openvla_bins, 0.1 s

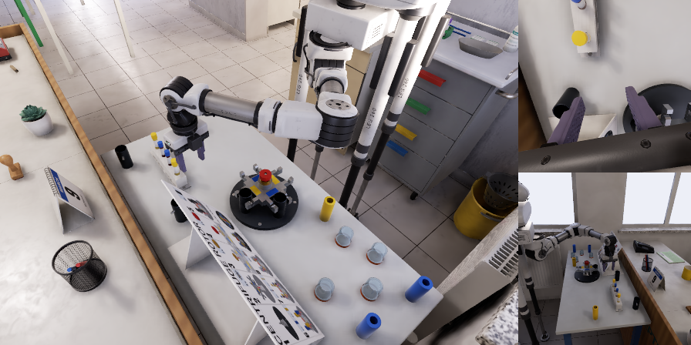R -193 -32 876, -2 68 74, 69 -53 50, 56. Base. Camera 774, 2 -67 -74

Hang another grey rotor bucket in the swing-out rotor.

113 123 133 128 137 137 130 128 128 128
